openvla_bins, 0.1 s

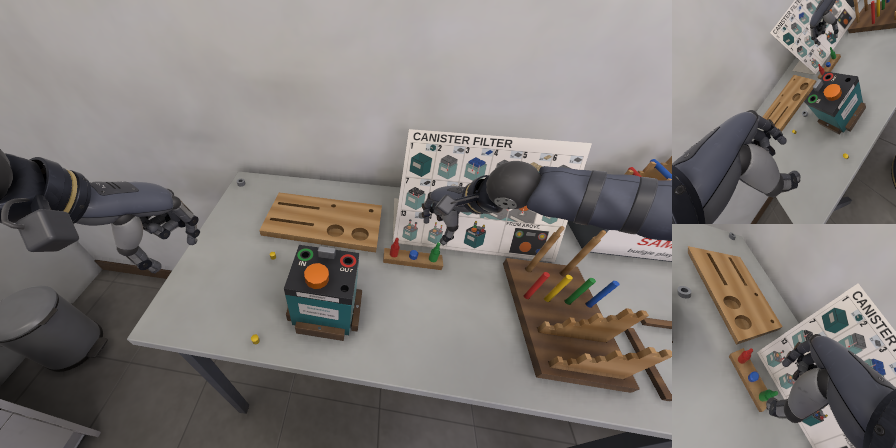R 221 10 651, 0 70 71, -35 -67 66, 34, tips 15 13 124, 15 80 125, 6 43 74, -10 40 66, -21 39 60. L -236 38 422, 0 70 72, -57 59 -57, 28, tips 15 -17 124, 15 -77 125, 7 -44 74, -10 -40 66, -21 -39 59. Base. Head -6 46. Camera 621, 0 -70 -72

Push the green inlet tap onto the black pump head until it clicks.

134 132 136 128 128 128 90 128 128 128 128 128 128 128 128 128 128 128 128 128 128 128 128 128 128 128 128 128 75 128 128 128 128 128 128 128 128 128 128 128 128 128 128 128 128 128 128 128 128
